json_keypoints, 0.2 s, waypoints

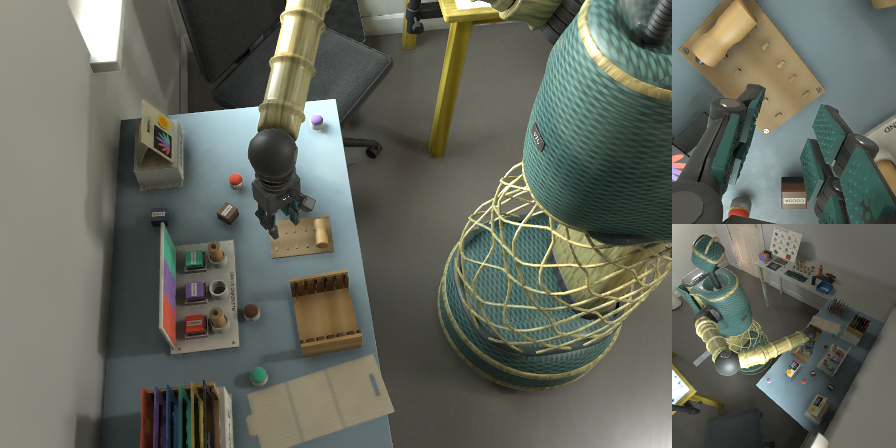R 756 51 95, 3 -3 -100, 87 49 1, 41. Camera 763 769 1240, -9 -51 -85, -98 18 -1
{"arm": {"points": [753.1, 54.7, 214.9, 729.6, 36.0, 94.8, 782.9, 66.1, 95.3]}}

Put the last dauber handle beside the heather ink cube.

{"arm": {"points": [746.3, 32.6, 214.3, 714.8, 30.7, 94.5, 770.9, 55.6, 95.0]}}
